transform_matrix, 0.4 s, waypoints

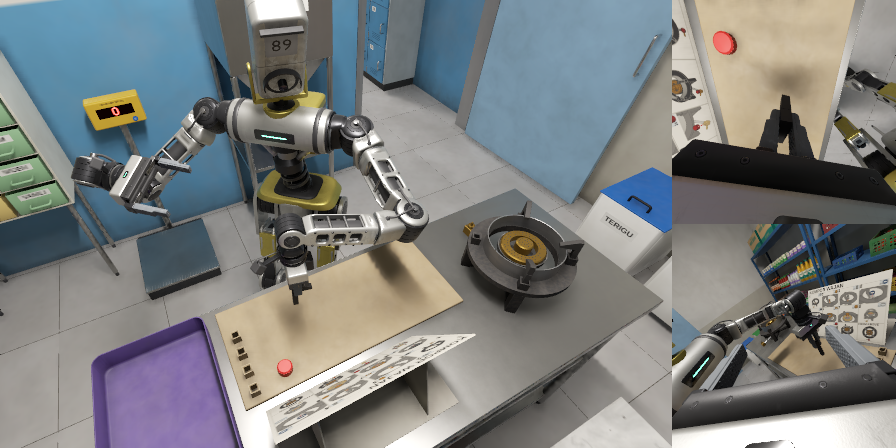R 411 -118 402, -6 99 -10, 96 3 -28, 110. L 433 160 156, 0 0 -100, -86 -51 0, 14. Base. Camera 941 403 946, -68 -19 -71, -26 97 -1
right matrix: 0.276 0.959 -0.056 0.411 0.108 0.027 0.994 -0.118 0.955 -0.281 -0.096 0.402; gripper: 0.110
left matrix: 0.511 -0.859 0.004 0.433 -0.859 -0.511 -0.004 0.160 0.006 -0.001 -1.000 0.156; gripper: 0.014
base: 0.000 0.000 0.000

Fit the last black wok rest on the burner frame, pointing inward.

right matrix: 0.276 0.960 -0.056 0.410 0.108 0.027 0.994 -0.118 0.955 -0.280 -0.097 0.402
left matrix: 0.376 -0.927 0.002 0.350 -0.927 -0.376 -0.006 0.276 0.006 0.001 -1.000 0.171; gripper: 0.000
